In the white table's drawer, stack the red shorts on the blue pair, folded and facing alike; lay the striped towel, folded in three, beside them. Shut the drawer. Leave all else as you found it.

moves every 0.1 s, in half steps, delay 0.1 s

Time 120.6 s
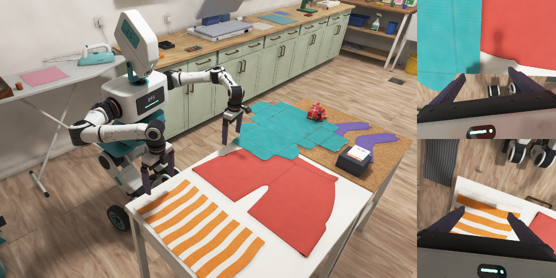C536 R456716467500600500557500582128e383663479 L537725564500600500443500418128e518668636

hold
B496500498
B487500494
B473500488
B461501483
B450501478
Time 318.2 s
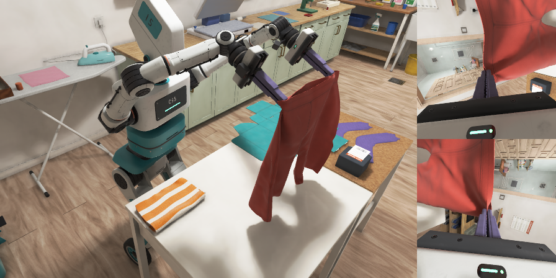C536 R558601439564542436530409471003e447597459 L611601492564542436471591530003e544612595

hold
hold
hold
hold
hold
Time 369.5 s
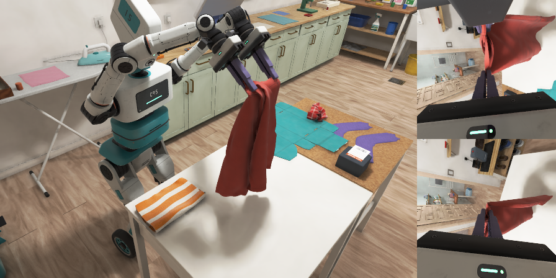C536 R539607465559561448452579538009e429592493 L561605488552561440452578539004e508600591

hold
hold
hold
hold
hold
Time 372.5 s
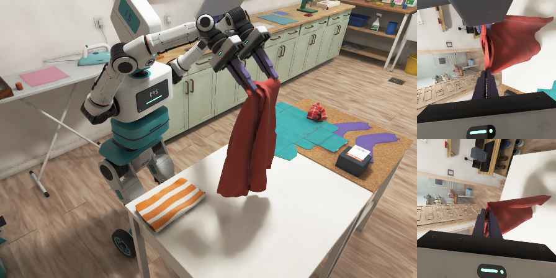C536 R539607465559561448452579538009e429592493 L561605488552561440452578539004e508600591

B500500528
R503498505 L501498504 B500500543
L502498507 B500500548
B500500541
B500500525
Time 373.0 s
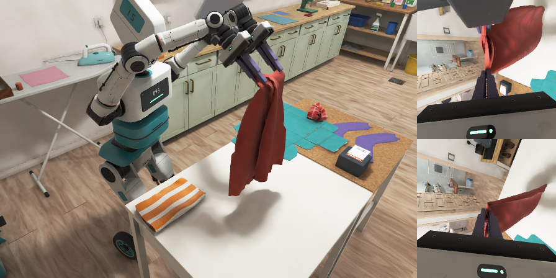C536 R552607483565561455448579531009e438593496 L570605509559561447447579532004e505600602

R497498495 L497500495
R497498495
hold
L500500500
hold
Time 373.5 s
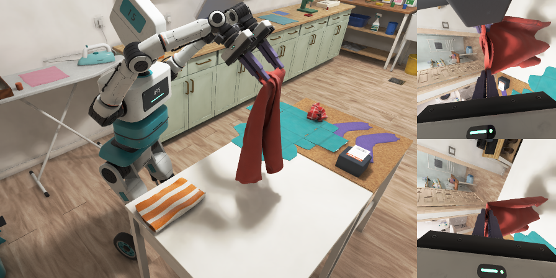C536 R553607486567561457447579530009e441592497 L571605512560561449446578531004e503600606

hold
L500498500
hold
hold
hold
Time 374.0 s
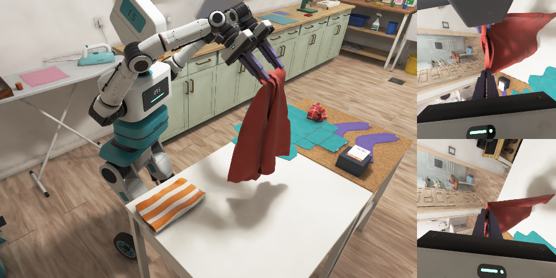C536 R553607487567561457447579530009e441592497 L571605512560561449446579531004e503600606

hold
hold
R508496492497496495500 L505500495499498496500
R519492485494490490500 L511498491496494491500
R524490480494488490500 L514500487495492488500
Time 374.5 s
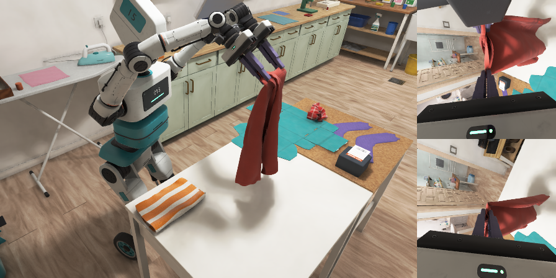C536 R555606486569559458448581528009e440592496 L572605512562560449448580530004e503600606

R527488478493486490500 L517500484496494486500
R531488478493484488500 L519502483496494486500
R532492476494484486500 L522504481494492486500
R532494476494484486500 L524504480494492484500
R532494476492486485500 L526506480494492484500
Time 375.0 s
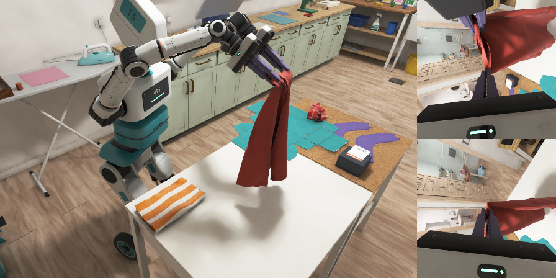C536 R563604479580549465453587517009e439593488 L577606507572549451456587523004e503601605

R532494474492490483500 L527508478494494484500
R530496473492496483500e508514473 L529508477492498483500e501504490
R530498473492498483500 L530510475492500483500
R529500477492500483500 L527512476492500485500
R526502480492500485500e511514484 L527514478494500486500
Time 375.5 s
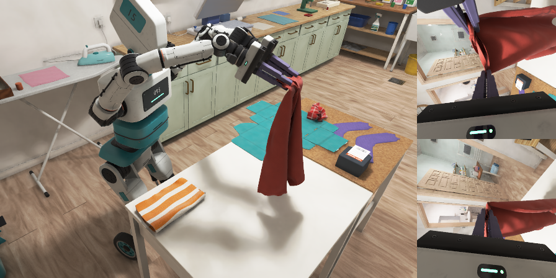C536 R571604472588536467465593507009e440597481 L585608500580535451469594516004e504602601

R521502483493500488500 L524512480495500488500
R512502487496500491500 L514506487496500493500
R503498497
hold
L499498502
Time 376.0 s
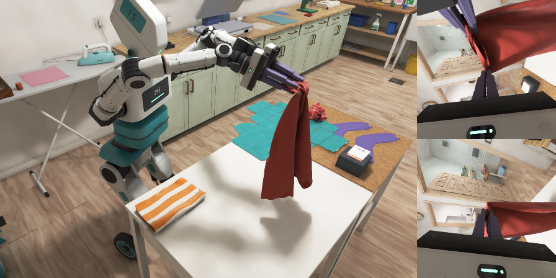C536 R575605469590528466472596504009e442599478 L589610497582528450475596512004e505605599

hold
hold
hold
hold
hold
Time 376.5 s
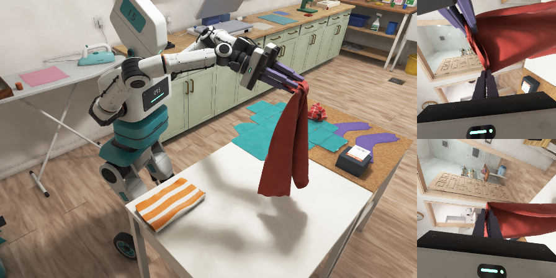C536 R575605469590528466472596504009e442599479 L589610497582528450475596512004e505605599

hold
hold
hold
hold
hold
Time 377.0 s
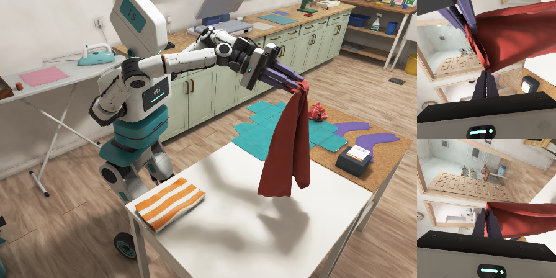C536 R575605469590528466472596504009e442599479 L589610497582528450475596512004e505605599

hold
hold
R503510497e505508491 L502510499
R505522495e507514483 L505524497501498498500
R507530496e507512483 L507530498
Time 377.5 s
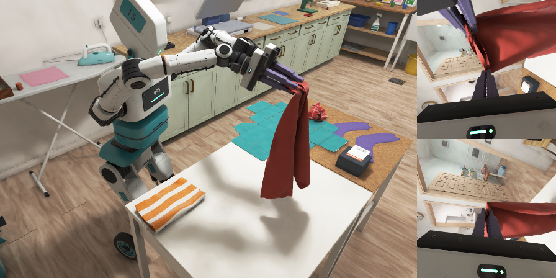C536 R575606469590528466472596504009e442600478 L589612496582528450475596512004e506605599

R503528497499500498500e505510483 L504530499499500498500
R500526500e503512482 L504528501499500498500
R499528502e502510486 L502528501
R496530501e499506487 L497530503
R493532504501500502500e498508485 L492532506501500502500
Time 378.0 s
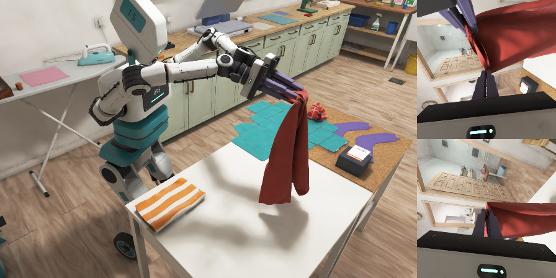C536 R576615468590527466472596504009e443603473 L590620496582526450476596512004e507606600

R485532510503500505500e497510481 L487530511503500505500
R480532513503500505500e493506481 L481530515503498505500
R475530516501500504500 L476528518503498505500
R472526517503500505500 L474524520502500507500
R472522519504500507500 L472518519504500509500
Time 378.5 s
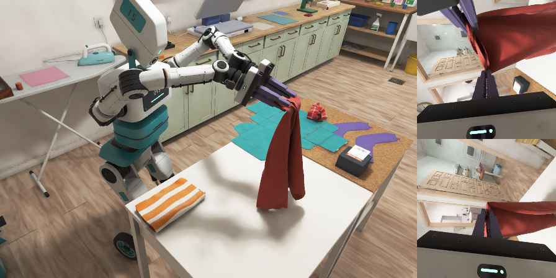C536 R571624472589532466468595506009e441605469 L585629500581531451472595514004e508606604

R472518519506500510500 L471514521506500510500
R467516520505500512500 L469512521507500512500
R464516523505500512500 L466512524507500512500e488486520
R464512525505500512500 L466510526507500512500e488484521
R464512525505500512500 L463510527507500512500
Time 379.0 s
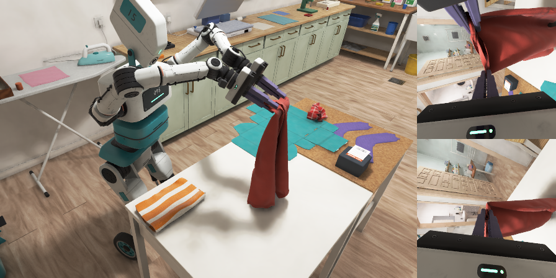C536 R563629477585542468459591510009e438603468 L577633506577542452463591519004e506603610

R462514525504500514500 L463510527505498512500
R462514525506500514500 L464510525505498512500
R462512525507500512500 L462508525507500512500
R462512525505500512500 L462510525506500514500
R464514523505500512500e490490506 L464512523506500514500
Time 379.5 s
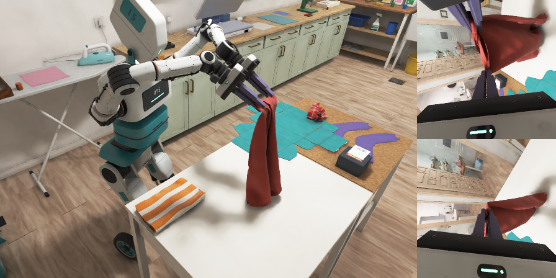C536 R553633484580553471449585515009e434600467 L567635513572552455453585524004e505601616

R467516522506502514500e492490506 L467512522507500512500
R467518522506500514500e495494505 L467512522507500512500
R467516522506500514500 L469512522506500514500
R467514520507500512500 L469512521506500514500e492494508
R468514518507500512500e492490506 L470512519507500512500
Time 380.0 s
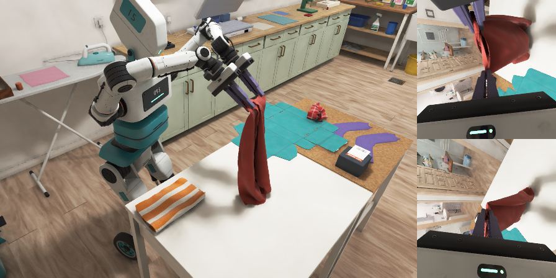C536 R544637491572564474439577520009e432598468 L558638519565563458443577528004e503600621

R470516517505500512500e494490507 L470514519507498512500
R472516519505500512500e497496503 L470512517505498512500
R472516517505500512500e499498502 L474512518506500510500
R473514515505500512500e498498501 L475512516506500510500
R473512515505500512500 L475510516505500512500
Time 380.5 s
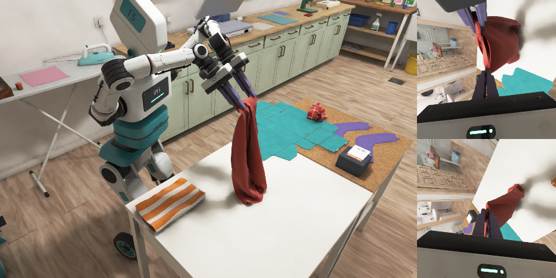C536 R536641495565573477432569524009e430597469 L550642524558572462435569532004e502599623

R477512514504500509500 L478510512506500510500
R487506509503500505500 L487506509
R495502503501500502500
hold
L500500500
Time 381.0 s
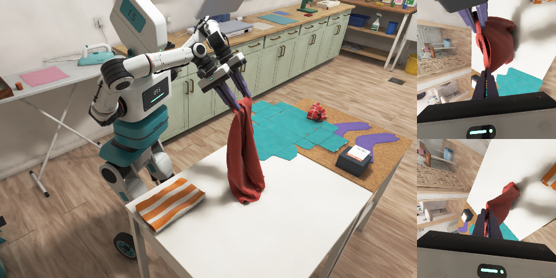C536 R532643498561577479428564526009e429596469 L546644526554576464432565534004e502599625

hold
hold
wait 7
R501480496 L501480496
R504460495 L504462495499500502500
R502450492 L502450492
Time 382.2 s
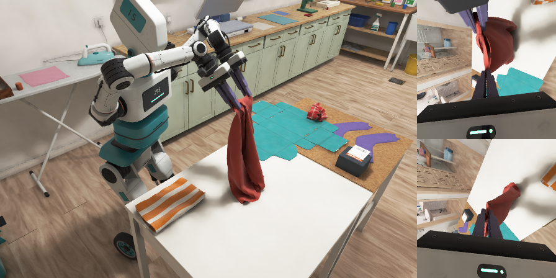C536 R533641497561577479428564526009e430596469 L547641526554576464432565534004e502599624

R500448492 L500448492
R498442491502500501500 L500442492e485484481
R498440493 L496440493e483482481
R496438493 L493438494e483484481
R493438494 L493438494e483486479
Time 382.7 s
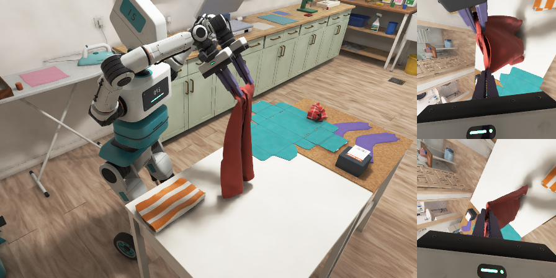C536 R533626495560577480427564526009e429595472 L546626523553576464431564534004e499596619

R489438495499500498500 L491438495499500498500e483486481
R485440496 L487440496e480486482
R482442497499500498500 L482442497499500498500e480486484
R482446497497500497500 L482446497499500498500e480486484
R482452497 L484452498499500498500
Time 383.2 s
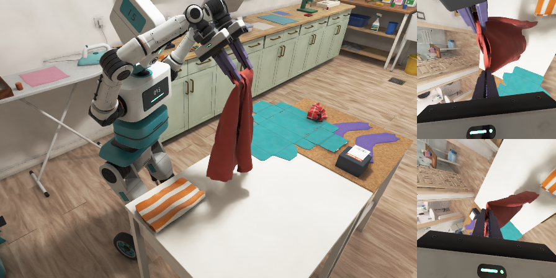C536 R529609494562576480428565525009e428592476 L543609522555575463432565533004e494592614

R484458500499502498500 L484460500
R490474499 L490476499
L496492499501500498500
hold
hold
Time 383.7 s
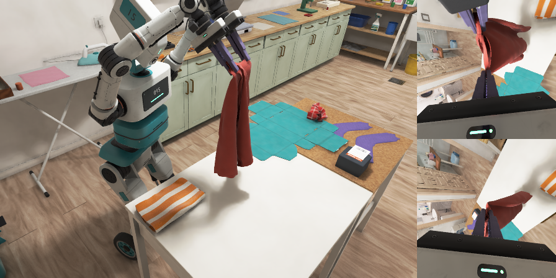C536 R526602494563575478429566525009e426590479 L540602522556574463433567533004e490590611

hold
L499500502
B500500503
B500500509
B500500518
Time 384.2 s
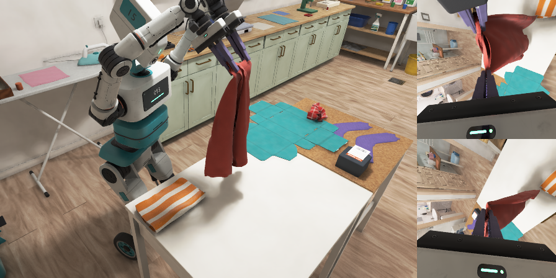C536 R527603494563575479429566525009e426590479 L540603523556574463433567533004e490590612

R499498502 B500500527
B500500536
R499498504 L501500502 B500500544
R499500504500498500500 B500500551
B500500557
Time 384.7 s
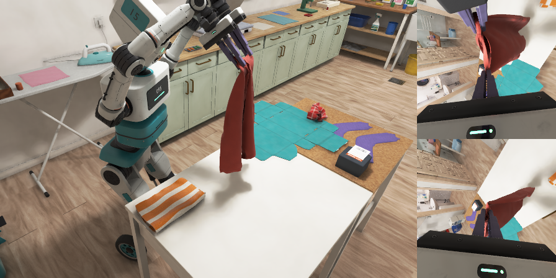C536 R535602510565575487427566516009e436590481 L545603540560574471429567524004e485590620

L499498502 B500500563
R500498500 B500500569
B500500573
R499498502 L498500501 B500500576
L498500501500498500500 B500500579
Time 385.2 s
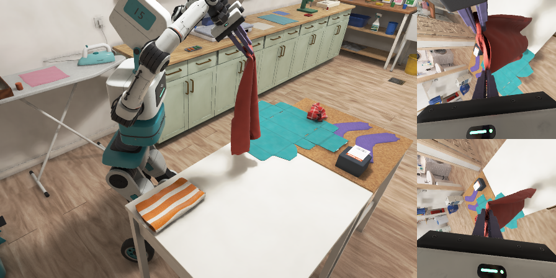C536 R545603544566575505425566496009e457590489 L547602575566574487426567505004e469590637

B500500581
B500500582
B500500582
B500500580
B500500578
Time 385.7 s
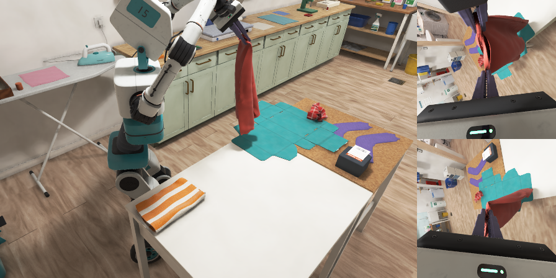C536 R546603586561575524430566473009e478590507 L538603616566574508428567482004e445590651

B500500575
B500500571
B500500566
B500500560
B500500554
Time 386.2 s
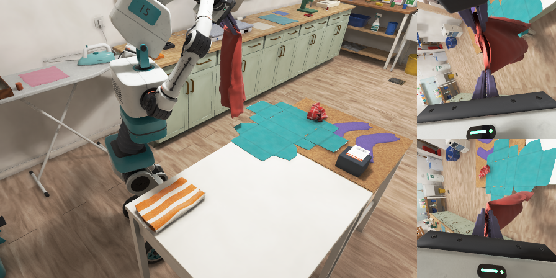C536 R536603621553575540440566455009e492590528 L520603648562574525435567463004e421590657

B500500547
L501500498 B500500539
R501498498500500500500 L502500499500500500500 B500500531
B500500523
R501500498 B500500514
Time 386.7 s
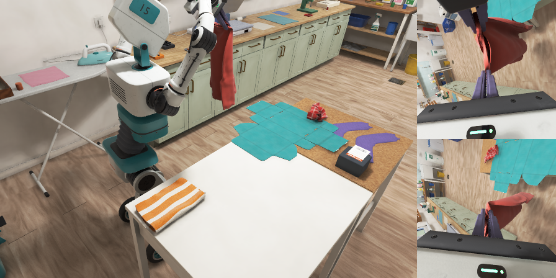C536 R526602639546575547447566447009e497590542 L506603664557574534442567453004e406590657

R501500496 L501500498 B501500506
B508500501
B521500499
L503502503 B536500500
B548500500
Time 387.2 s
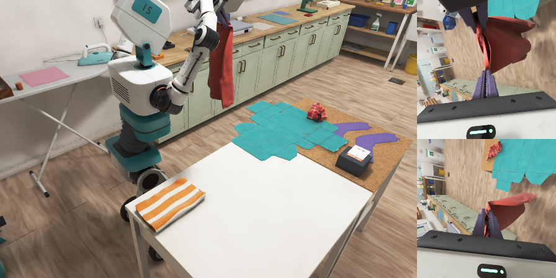C536 R529602644545575549448566446009e501590546 L509602668557574536443567453004e406590659

B556500500
B559500500
B557500501
B550500501
B540500500
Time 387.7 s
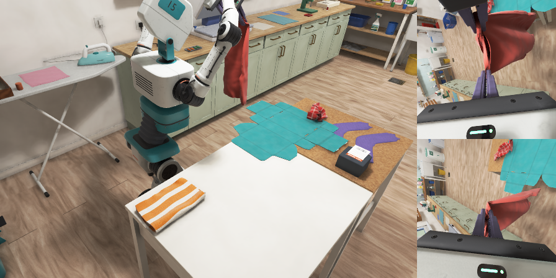C536 R553603665545575548448566446009e524590565 L533603689556575535442566452004e429590678

B527500500
B512500500
B502500497
B499500491
B500500484
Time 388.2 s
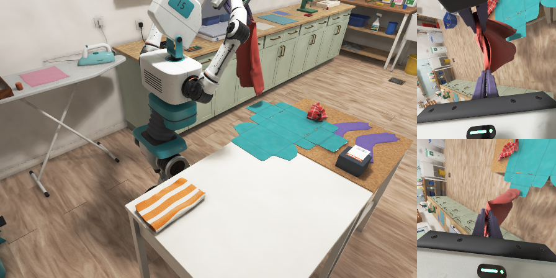C536 R561602670545575548448566446009e533590573 L541603694557574535442566453004e439590686

B502500477
B504500470
R501498498 L501500498 B504500463
B504500457
B504500451
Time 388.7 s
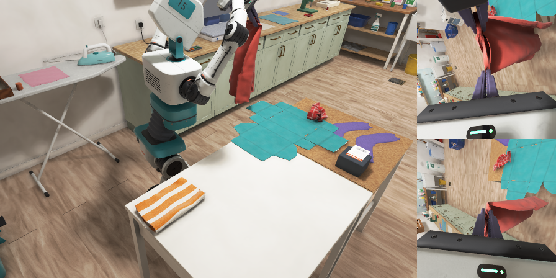C536 R569603658550575543442566452009e531590565 L552603684560574529437566459004e449590687

R501498498 L501498498 B505500445
B505500439
R501500498500502500500 B506500434
L501500498 B506499430
R501498498 B506499427
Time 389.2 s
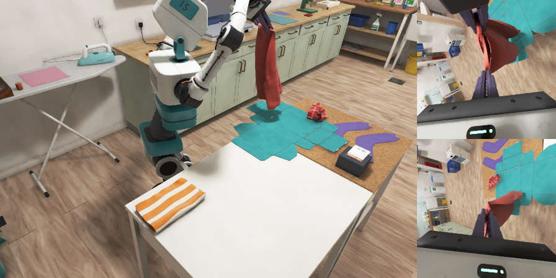C536 R582603630559575530433566467009e525590549 L572602659565574514430566474004e470590686

L501500498500502500500 B506499424
B507500421
B507500419
B507500417
B507499416
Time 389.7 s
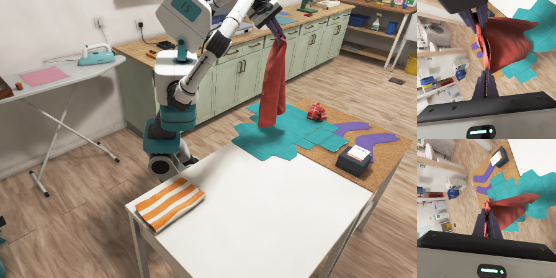C536 R590603590565575511426566488009e511590530 L588603621566575494425566496004e499590677

B507499416
B507499417
B506500419
B506500421
B506500423
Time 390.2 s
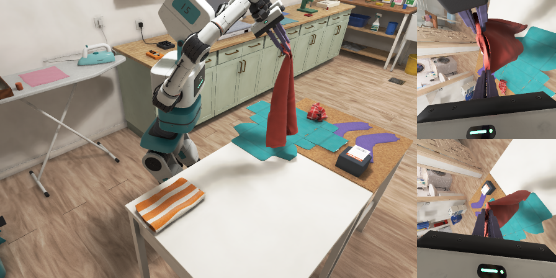C536 R584603548565575491426566512009e491590515 L592603578561575474428566520004e525590658

B507499425
B506499429
B506500433
L499498502 B505500438
R499498504 B505500443
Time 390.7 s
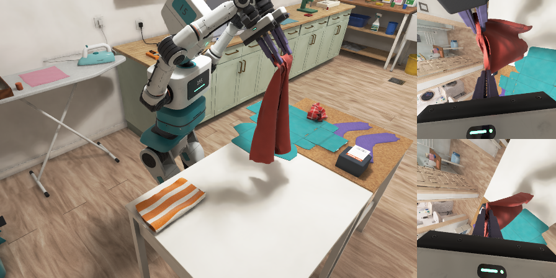C536 R568603514560575473432566531009e470590508 L585603541552575458436566539004e542590636

B504500449
L499500502 B504500455
B503500462
B503500468
B502500475
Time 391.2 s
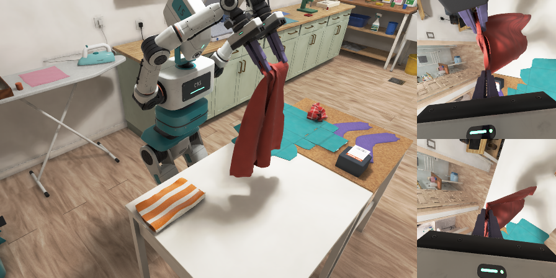C536 R554603496555575463438566543009e455590507 L575603519544574450444566549004e550590620

L501500502 B501500482
R501498502 B501500489
hold
hold
hold
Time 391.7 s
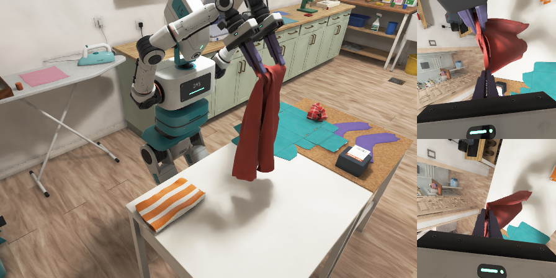C536 R550602491553575461440566546009e450590507 L572603514541574447446566552004e552590614

hold
hold
hold
R500500500
hold
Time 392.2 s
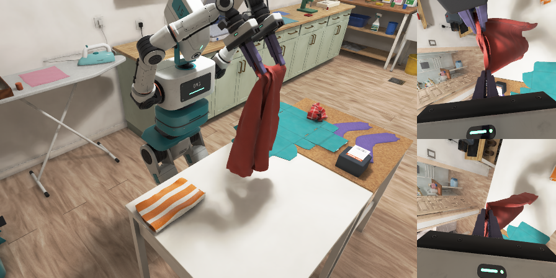C536 R550603491553575461440566546009e450590507 L572603514541574447446566552004e552590614

hold
hold
hold
hold
hold
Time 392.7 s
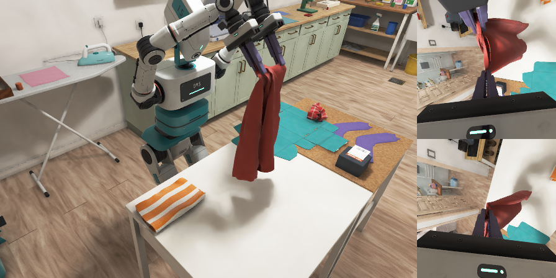C536 R550603491553575461440566546009e450590507 L572603514541574447446566552004e552590614

hold
hold
hold
hold
hold
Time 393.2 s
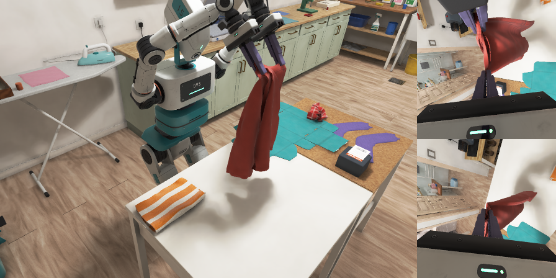C536 R550603491553575461440566546009e450590507 L572603514541574447446566552004e552590614

hold
hold
hold
hold
hold
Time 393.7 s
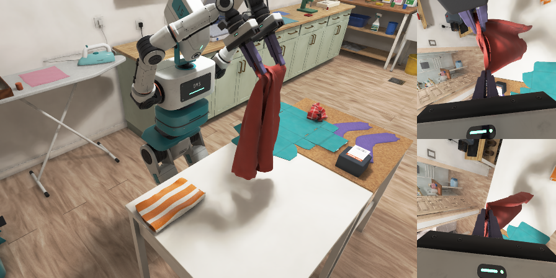C536 R550603491553575461440566546009e450590507 L572603514541574447446566552004e552590614

hold
hold
hold
hold
hold
